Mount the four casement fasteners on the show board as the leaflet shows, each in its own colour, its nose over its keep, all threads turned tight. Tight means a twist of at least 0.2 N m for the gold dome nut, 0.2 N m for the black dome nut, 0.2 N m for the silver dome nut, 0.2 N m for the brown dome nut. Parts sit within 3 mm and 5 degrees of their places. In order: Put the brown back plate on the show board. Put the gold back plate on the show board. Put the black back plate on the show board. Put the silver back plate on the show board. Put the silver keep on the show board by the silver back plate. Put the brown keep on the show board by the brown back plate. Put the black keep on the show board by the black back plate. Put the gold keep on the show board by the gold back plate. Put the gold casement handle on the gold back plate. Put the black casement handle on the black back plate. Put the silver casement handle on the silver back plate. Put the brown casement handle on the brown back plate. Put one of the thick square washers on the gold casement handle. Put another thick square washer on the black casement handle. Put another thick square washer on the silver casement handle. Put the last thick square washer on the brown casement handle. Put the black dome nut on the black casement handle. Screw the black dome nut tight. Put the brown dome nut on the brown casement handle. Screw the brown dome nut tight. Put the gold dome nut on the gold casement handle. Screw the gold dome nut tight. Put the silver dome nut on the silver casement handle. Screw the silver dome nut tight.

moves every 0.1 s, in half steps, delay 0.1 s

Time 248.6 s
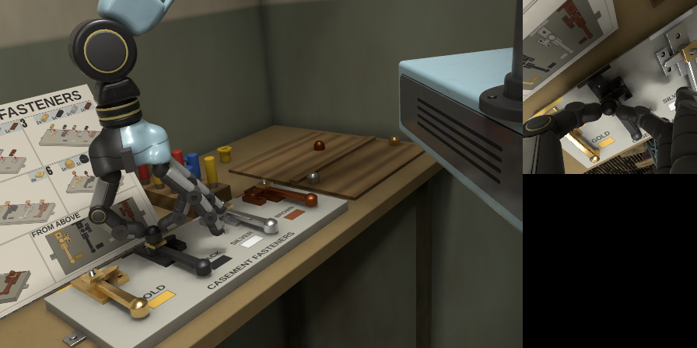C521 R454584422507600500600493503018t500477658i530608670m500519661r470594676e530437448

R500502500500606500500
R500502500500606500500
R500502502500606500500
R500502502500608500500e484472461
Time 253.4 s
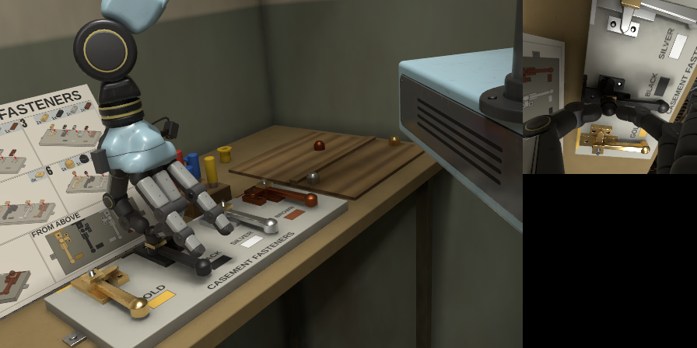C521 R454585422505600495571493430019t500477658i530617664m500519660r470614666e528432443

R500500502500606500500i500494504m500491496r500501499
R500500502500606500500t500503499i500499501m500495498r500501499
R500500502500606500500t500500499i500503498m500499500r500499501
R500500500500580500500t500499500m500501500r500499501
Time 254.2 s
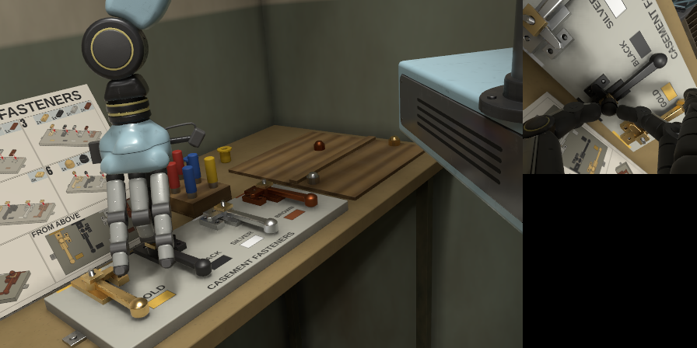C521 R454584422502600493529493405022t500475658i530615665m500520660r470613667e527428438

R500500498500392500500m500503500
R500500498500392500500i500505496r500507494
R500500500500394500500t500501500i500505496r500507494e516538541
R500500500500398500500i500505496r500505496e521546549
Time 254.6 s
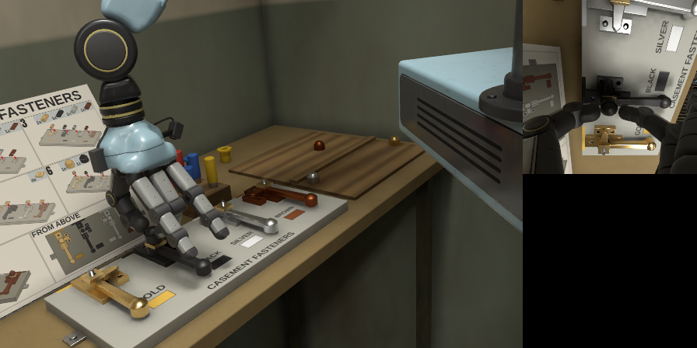C521 R454584422506600496587493452025t500475657i530621660m500523661r470618663e529435446

R502500500502400500500t500504500i500504497m500496499r500507494
R502500500502400500500t500505501m500494500e514534533
R500500496500416500500e521546543
R500500500500488500500t500499500m500495500e516532531
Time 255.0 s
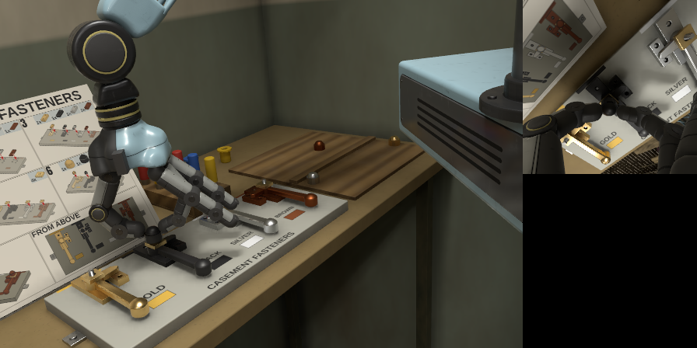C521 R454584422507600501598493518019t500478659i530624657m500520661r470624658e533444454

R502502502500560502500t500501499m500496498
R500502500500598500500t500504497i500495504m500493495r500497502e489470475
R500502498498602500500i500493506m500493496r500493506e481452457
R500502500500604500500i500492506r500493506e470436434
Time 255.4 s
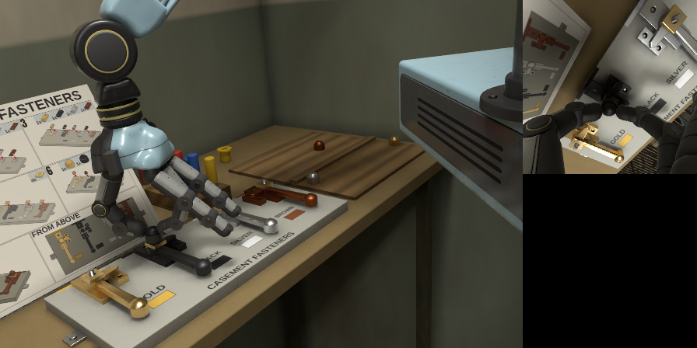C521 R454585422507600497594493466019t500477658i530621660m500519660r470621660e532440451

R500500500500606500500t500505498i500492506m500491496r500492506e472442436
R500500500500606500500i500492506r500493505
R500500500500606500500t500506497i500492505m500489495r500494505
R500500500500606500500t500505498i500496503m500492496
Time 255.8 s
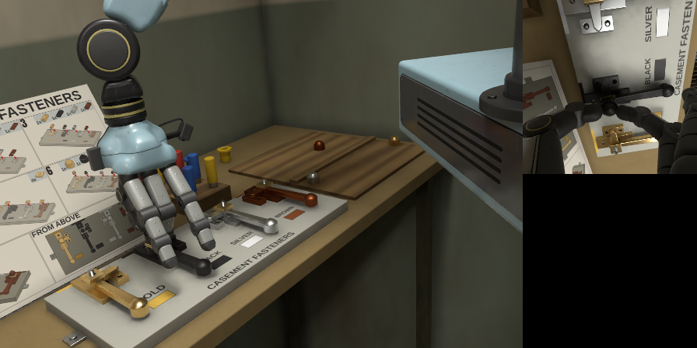C521 R454585422503600494545493411019t500477658i530611668m500519660r470613667e528430440

R500500500500606500500t500501499i500502498m500498499r500501499
R500500500498600500500t500499500i500505496m500501500r500503498
R500500500500568500500
R500500500500528500500t500498500m500501500
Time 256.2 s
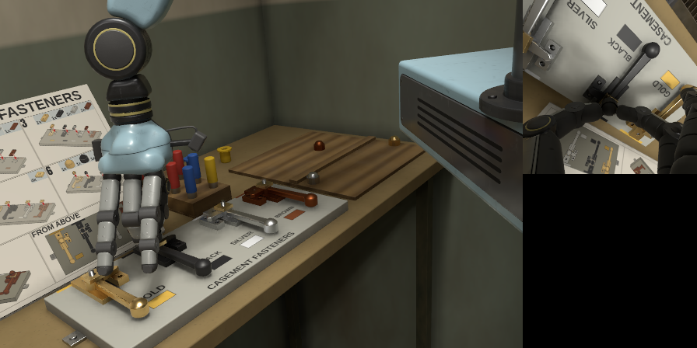C521 R453585422498600493480493402020t500476658i530613665m500520660r470615666e525424432

R502500500m500502500
Rt500498500i500501500
Rt500499500i500504498m500502500r500503497
Ri500506496r500505496
R500500500500482500500i500507495r500509492
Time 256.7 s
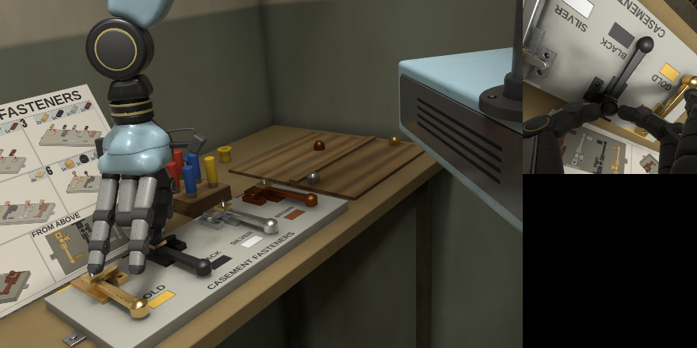C521 R453585422498600493478493403024t500475658i530617663m500522660r470614666e525424432

R500500500500442500500t500501500i500506495
R500500500500408500500r500505496
R500498502500394500500i500502498r500505496
R502500500500394500500r500505496
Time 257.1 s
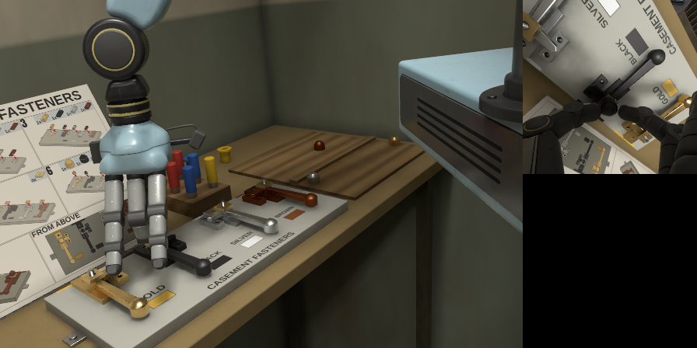C521 R454585422501600493523493403024t500475657i530624658m500522660r470620661e528429440

R502500498500394500500i500501499r500504496
R500500498500394500500r500502498
R500500498502396500500r500503497e512536535
R500500500502398500500e517542543
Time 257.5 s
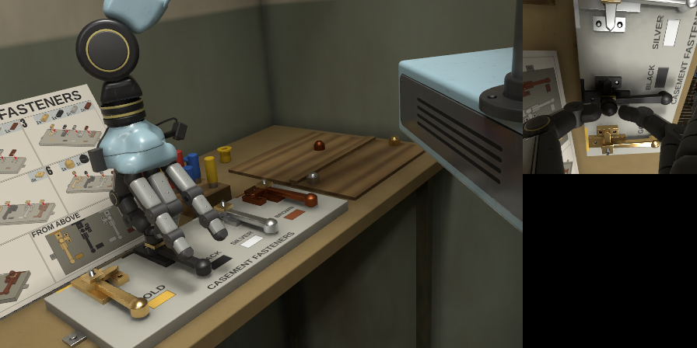C521 R454585422506600496584493446023t500476657i530624657m500522660r470622660e530436447

R502500500500400500500t500503500m500496500r500503497
R500500502500400500500t500505500m500495500
R500500498500422500500m500495500
R500500498500494500500t500499500m500495500
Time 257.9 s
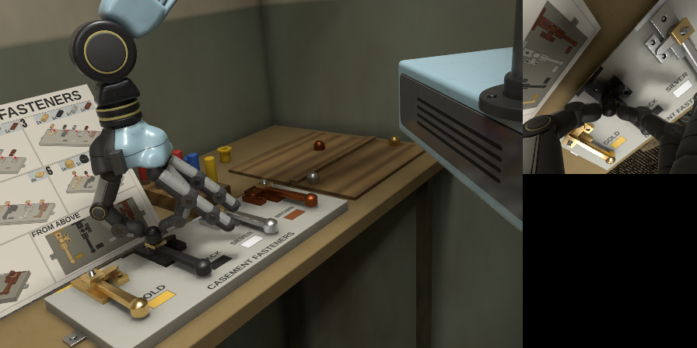C521 R454585422507600501599493513018t500478658i530624657m500520660r470622660e533442453

R502500498500564500500t500501499i500499501m500496498r500503498
R500502498500600500500t500502498i500494505m500494497r500499500
R500502498500604500500t500503498i500493506r500497502e473448442
R500500500500604500500t500505498i500492506m500493497r500493506e466438428
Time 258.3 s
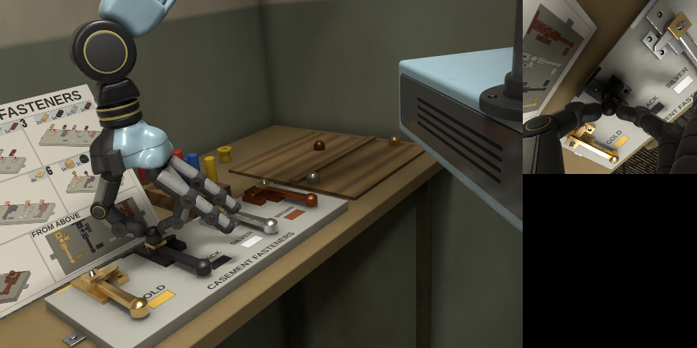C521 R454585422507600498596493472019t500477658i530621660m500519660r470621660e530437448

R500500500500606500500i500492506m500492497r500493506
R500500502500608500500t500506498i500492506m500492496r500492506
R502500502500610500500t500507497i500492505m500491496r500496503
R502500502500610500500t500504498i500497502m500494497r500499500e485466453
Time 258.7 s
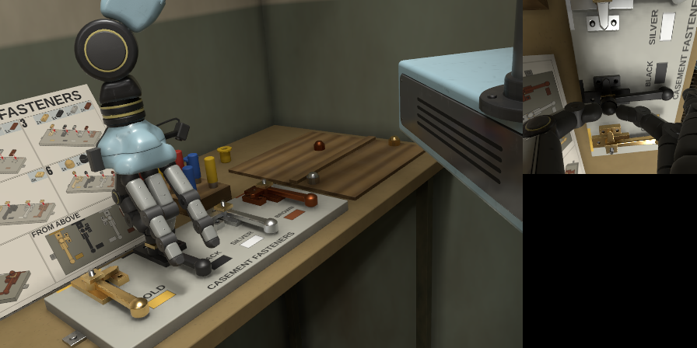C521 R454585422504600494551493414019t500477658i530612667m500519660r470613667e526428437

R502500502500610500500t500501500i500503497m500499500r500503498
R502500502500586500500t500499500i500506496m500501500
R502500500500506500500
R500502500500430500500t500498500m500501500
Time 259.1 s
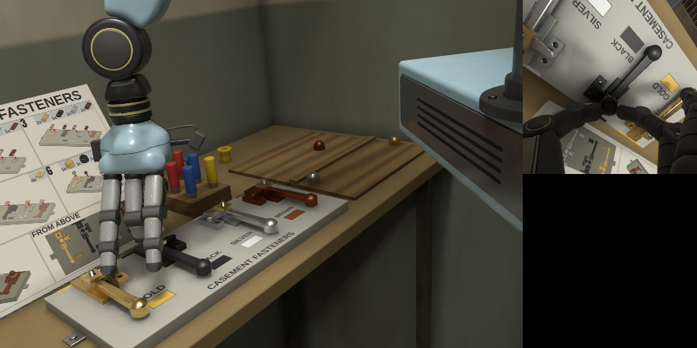C521 R453585422499600493488493401019t500477658i530613666m500519661r470616665e524424431

R500502502500392500500t500498500m500502500
R500500500500388500500t500498500m500502500r500501499
R502500498500390500500t500499500m500502500
R500498498500392500500i500504497r500504497
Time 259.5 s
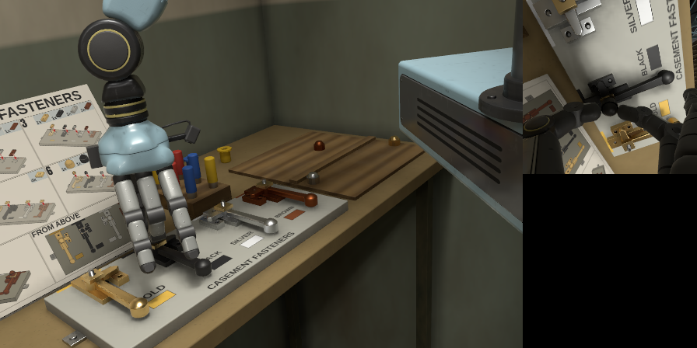C521 R454585422504600494557493418023t500475658i530615665m500522661r470616665e527430440

R500500500500394500500i500507495r500506495
R500500498500394500500t500501500i500509493m500499499r500507494e519544547
R502502498500396500500t500505500i500506495m500495499e534570574
R502500502500398500500m500494500e534570570
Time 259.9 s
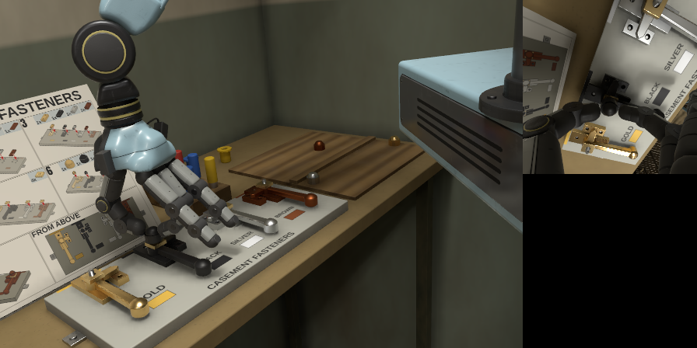C521 R454585422507600498598493480024t500475658i530623659m500522660r470621660e532440451

R500500502500430502500t500501500m500495500r500503497
R500500498502504500500m500499499
R500500498500570500500t500503498i500499501m500495497r500501499
R500502500500598500500t500506497i500494505m500491495r500497502e486466469
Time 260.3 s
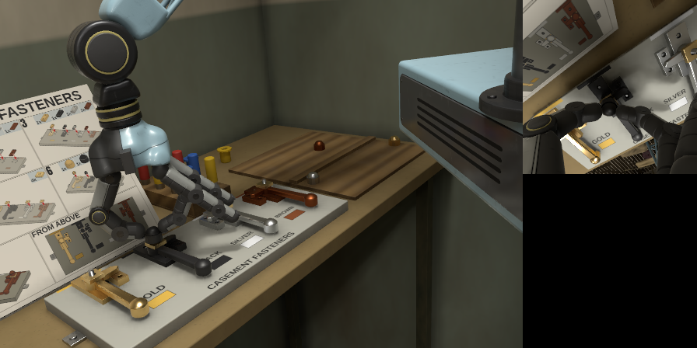C521 R454585422507600501600493506019t500477658i530624657m500519660r470621660e533443454

R500502500500602500500t500507497i500491508m500488494r500494505e473442442
R500500498500604500500i500492507r500493506e468436432
R500500498500606500500i500492506m500488494r500494504
R500500500500606500500i500492506r500495503
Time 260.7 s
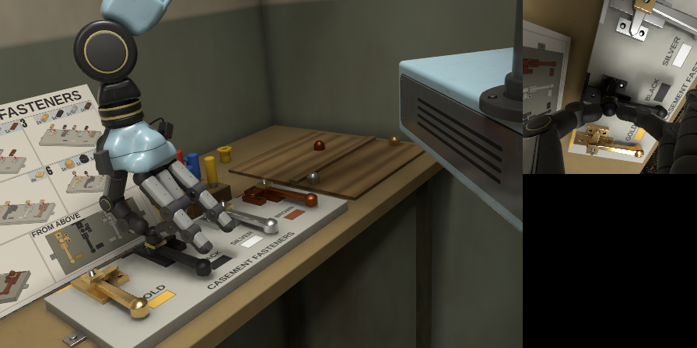C521 R454585422505600496578493438018t500477658i530616664m500519660r470613667e529432443

R500500500500606500500r500495503
R500500500500606500500t500504498i500501500m500492497r500498501
R500500500498606500500t500501500i500503498m500499500r500502499
R500500500498586500500t500499500i500504497m500501500
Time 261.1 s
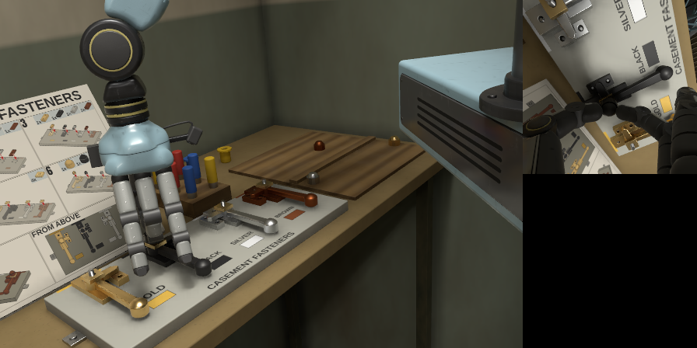C521 R454585422501600493514493401018t500477658i530609670m500519660r470608670e526426435

R500500500500512500500
R500500500502434500500t500498500m500501500
R500500502500396500500m500502500
R500500500500392500500i500506496m500503500r500504497
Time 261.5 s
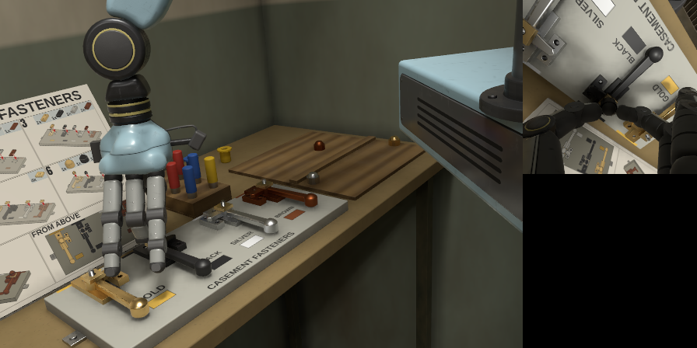C521 R453585422501600493519493402021t500476658i530610669m500520660r470611668e527428438

R500500498500392500500i500507495r500508494
R502500498500394500500i500507495r500509492
R502500500500396500500i500507494r500508493
R502500500502398500500i500506494r500506494e516542541
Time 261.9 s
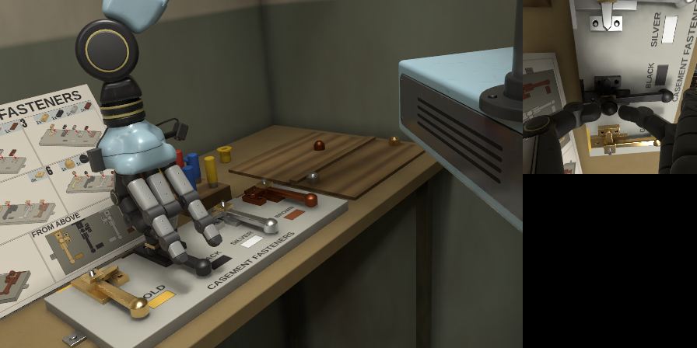C521 R454585422506600495581493442024t500475658i530617664m500523660r470618662e530435446

R500500500502398500500t500503500i500507494m500497500r500505496
R500500500500398500500t500505500m500495500
R500500500500412500500t500505500m500495500
R502500498500480500500t500501500m500495500
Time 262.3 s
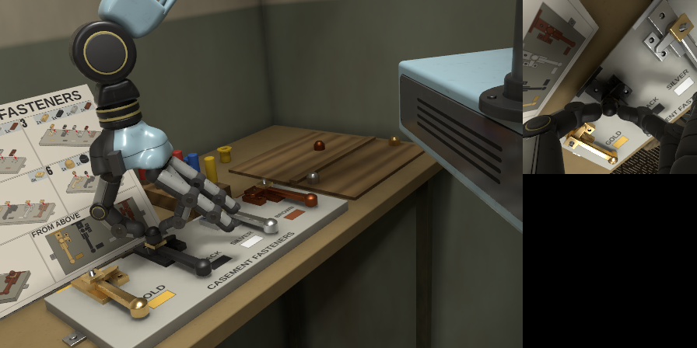C521 R454585422507600500599493511019t500478658i530625657m500520660r470625657e532442453

R502500500500554500500t500500499m500496498e496492492
R502502500500596500500t500503498i500497503m500493496r500496504e486470471
R500502500500602500500t500507496i500493506m500490494r500493506e470442436
R500500500500604500500i500491508m500489494r500493506e466438428
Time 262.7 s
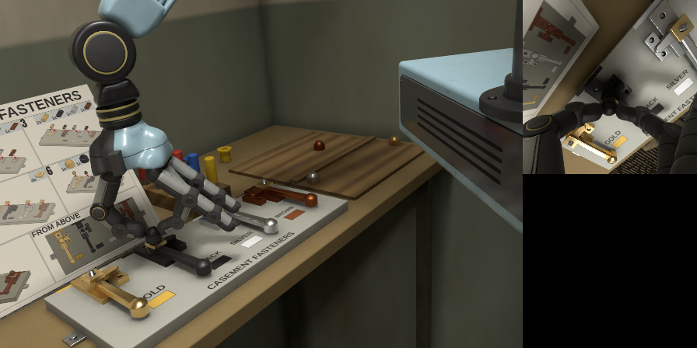C521 R454585422507600498597493476018t500477658i530623658m500519660r470623659e529436447

R500500500500606500500i500492506r500492506
R500500502500608500500i500492506r500492506
R500500502500608500500i500494505r500492506
R500500502500610500500t500505498i500499500m500492496r500496503
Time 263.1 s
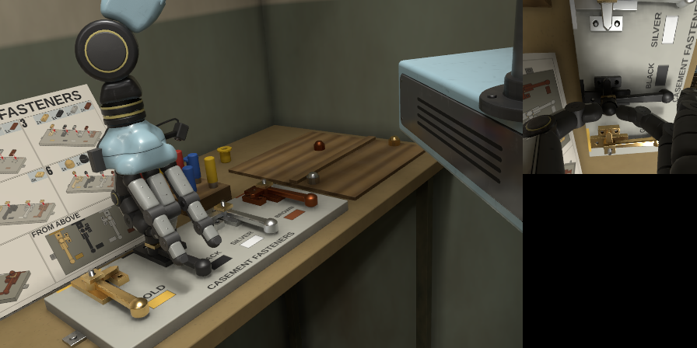C521 R454585422504600494554493416018t500477658i530610669m500519660r470613667e526428437

R500500502500610500500t500501499i500503498m500497499r500502499
R500500500500596500500t500499500i500503498m500501500r500505496
R502500500500524500500i500501500
R502500500500442500500t500498500i500502499m500501500e507514520
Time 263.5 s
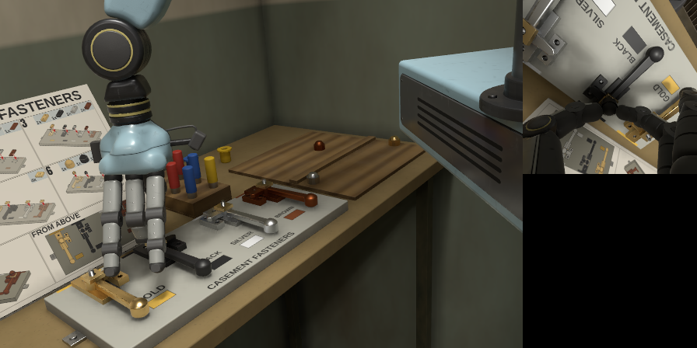C521 R453585422499600493487493401019t500477658i530612668m500519660r470613666e524423430

R502500502500396500500m500502500
R500500500500388500500i500504497m500503500r500503498
R500500498500390500500i500505496r500504497
R500500500500392500500i500507494r500505496
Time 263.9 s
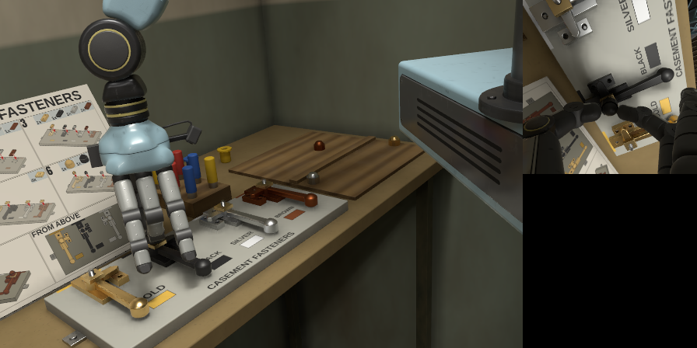C521 R454585422504600494554493416023t500475658i530614666m500522660r470617663e527429439

R500500500502394500500i500508494r500505495
R502500498502394500500i500507494r500505496e512532535
R502500498500394500500t500504501i500505496m500497500r500504496e526558564
R500500500500396500500t500505500m500495500e532566570
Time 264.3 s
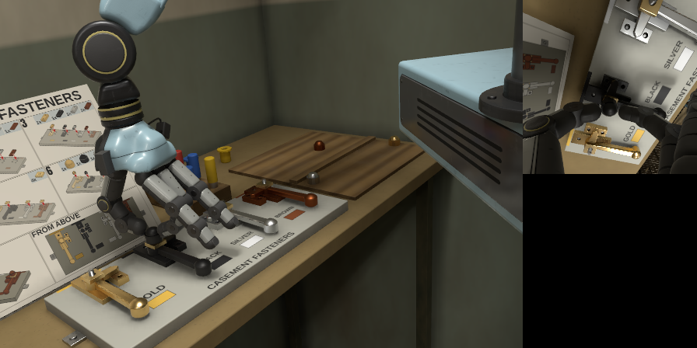C521 R454585422507600499597493476024t500475658i530622659m500523660r470624658e530437448

R500500504500408500500t500505500m500495500
R502500498500444500500t500499500m500495500r500503497
Rt500501499m500497498
Rt500504497i500497503m500492495r500502498
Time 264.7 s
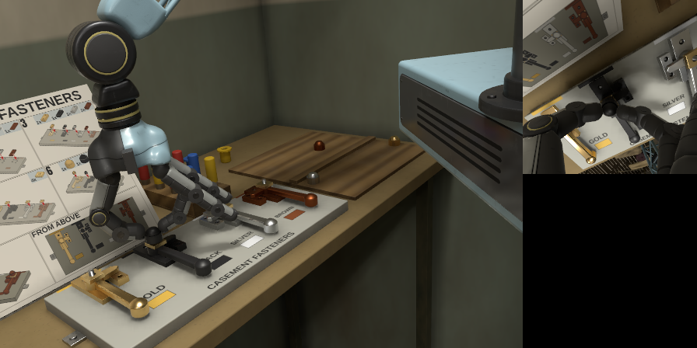C521 R454585422507600502595493529019t500477659i530624657m500519661r470620661e533443454

Rt500507496i500493506m500489494r500497502
R500500500500510500500i500492506m500488494r500494505
R500500500500544500500t500508497i500492506r500494504
R500500500500580500500i500492506r500496503
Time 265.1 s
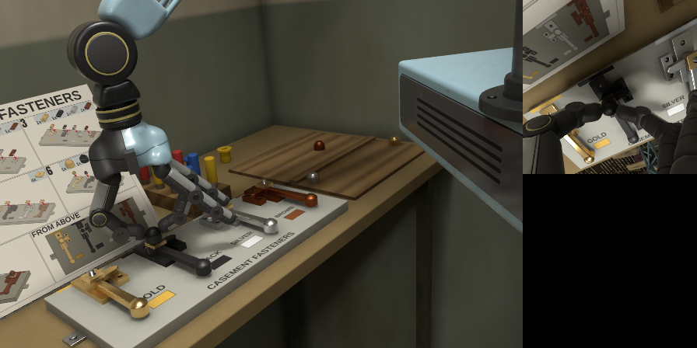C521 R454585422507600501597493524019t500477658i530617663m500519660r470613667e533442453

R500500500500598500500i500492505r500497502
R500502498500602500500i500492505r500495503e473452446
R500502500500604500500i500492505r500497502e466438428
R500502500500604498500i500492505r500497502
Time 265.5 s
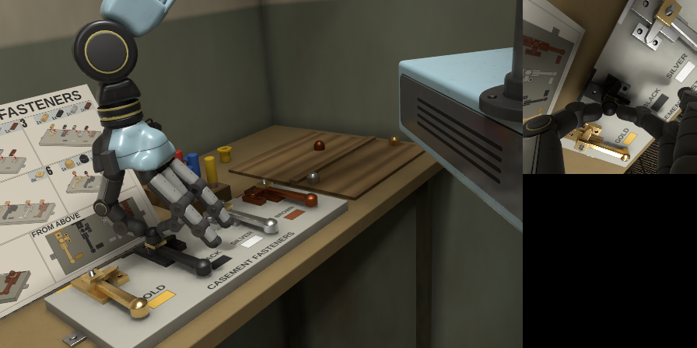C521 R454585422506600497590493457019t500477658i530607670m500519661r470607670e529433444

R500500500500606500500i500492505r500496502
R502502502500608500500i500494503r500498501
R502502500500610500500t500505498i500498501m500491496
R502502500500610498500t500501499i500503498m500498499r500502499
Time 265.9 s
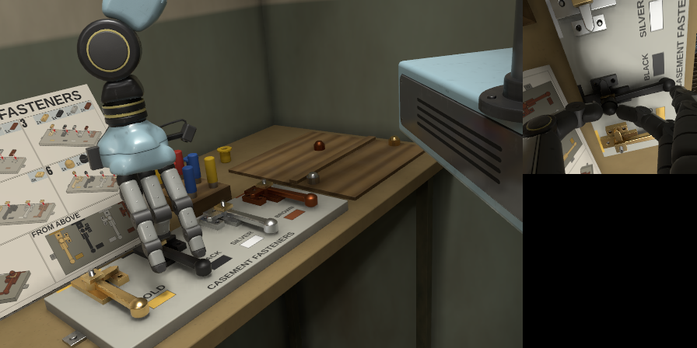C521 R453585422502600494535493407019t500477658i530598675m500519661r470604672e526427435

R502502500498592500500t500499500m500501500r500502499e481474455
R500500500500516500500
R500500500500436500500t500498500m500502500
R502502500500394500500t500498500i500501500m500502500
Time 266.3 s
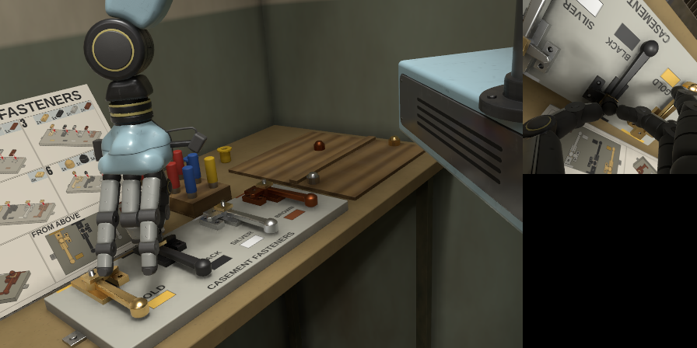C521 R453585422500600493499493400020t500476658i530602673m500520660r470607671e524425433

R500500500500386500500t500497500m500502500
R500498498502388500500t500499500i500503498m500502500r500502499
R500498500502392500500i500511493r500509493
R502500500500394500500t500501500i500514490r500510493
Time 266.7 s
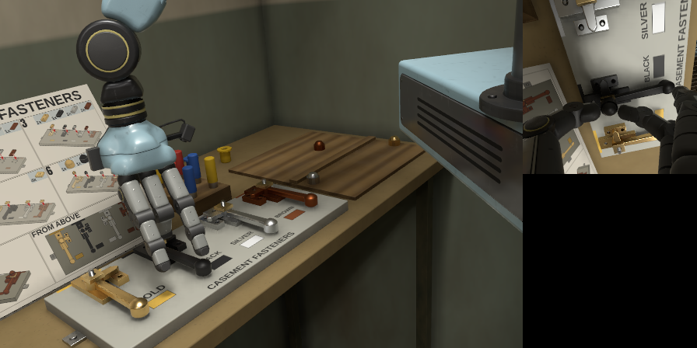C521 R454585422505600495571493429024t500474658i530604672m500522661r470609670e527431441

R502502498500394500500i500515489e521546551
R502502498500396500500t500504500i500513490m500496500r500513489e535574578
R500500500500398500500t500505500m500494500e534574572
R500498502500424500500t500501500
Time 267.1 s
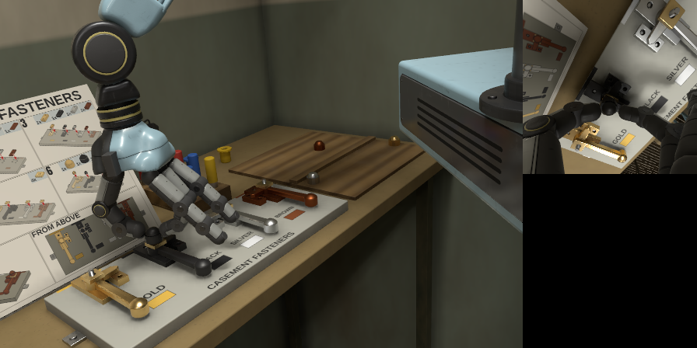C521 R454585422507600500600493497021t500476658i530623659m500521661r470619662e533444454

R500500498500496500500t500499500i500501499m500494500
R500502498500564500500t500501499i500499500m500496498r500504496e497488490
R500502500500598500500t500503498i500496503m500494496r500501499e488468473
R500502500500604500500i500493506m500495497r500499501e471442442
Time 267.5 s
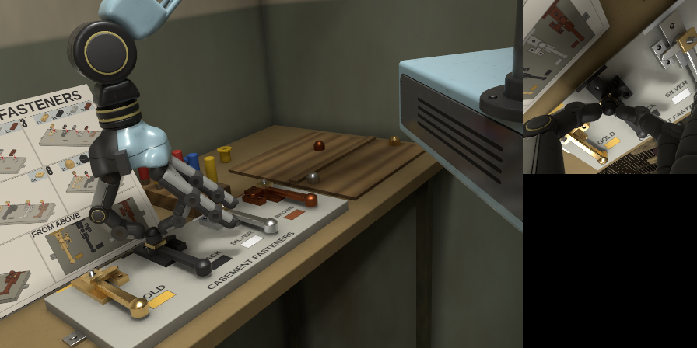C521 R454585422507600499599493491018t500477658i530623658m500518661r470620661e533442453

R498500500500606500500r500499501e466432428
R498500500500606500500i500493505m500494497r500499501
R500500502500606500500t500504498i500493505m500493497r500498502
R500500502500606500500i500492505r500497503
